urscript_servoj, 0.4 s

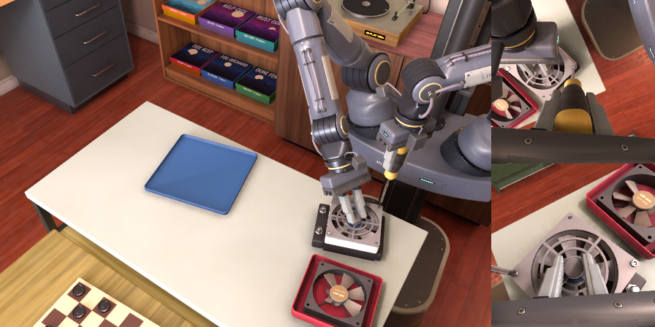R joints 18 33 28 123 -4 7 -56, 439 -57 83, 32 56 -77, 87 -50 0, 24. L joints -30 28 16 96 -22 73 -70, 371 -18 228, 0 -1 -100, -82 57 -1, 31. Torso joints 500. Base. Camera 1164 60 963, -60 -36 -72, -51 86 0
servoj([0.3114, 0.5703, 0.4800, 2.1550, -0.0763, 0.1200, -0.9822]) # right
rq_move(200) # right
servoj([-0.5314, 0.4840, 0.2771, 1.6690, -0.3871, 1.2792, -1.2262]) # left
rq_move(184) # left
set_torso([0.500])
set_base([0.000, 0.000, 0.0000])

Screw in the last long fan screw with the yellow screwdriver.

servoj([0.3088, 0.5698, 0.4775, 2.1568, -0.0781, 0.1156, -0.9831]) # right
rq_move(232) # right
servoj([-0.6653, 0.4767, 0.1062, 1.6664, -0.3161, 1.2648, -0.3973]) # left
rq_move(217) # left
